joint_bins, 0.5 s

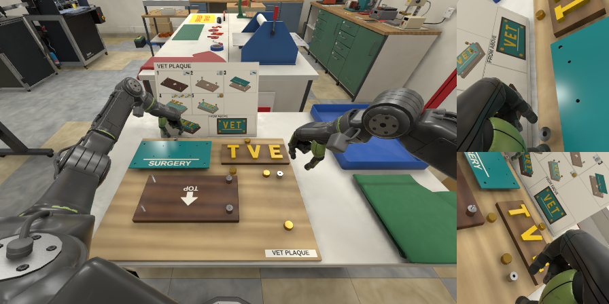R joints 87 31 -77 101 81 -65 12, 484 -6 168, 1 0 -100, 52 85 0, 17, tips 15 24 124, 16 70 126, 6 43 74, -10 40 66, -21 39 60. L joints 52 49 -18 52 77 -86 -62, 551 474 54, -1 0 -100, -69 73 1, 17, tips 15 -25 125, 15 -69 125, 6 -44 74, -10 -40 66, -21 -39 60. Torso joints 408. Base. Camera 98 35 531, 65 29 -70, 40 -92 0

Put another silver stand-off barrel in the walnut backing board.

128 128 128 128 128 128 128 47 128 128 128 128 128 128 128 128 128 128 128 128 128 128 128 124 126 128 127 128 132 126 44 128 128 128 128 128 128 128 128 128 128 128 128 128 128 128 128 128 128 128
